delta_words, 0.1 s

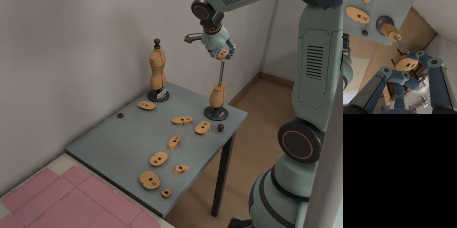R 180 449 926, 29 87 40, 52 -50 70, 45, tips 0 28 102, 29 15 149, -27 14 149. Base. Camera 1576, 1 61 79, 100 -1 0

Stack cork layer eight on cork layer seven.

R right 20 up 4 away 18 ccw 1 close 15t500500500i493499499m507499499
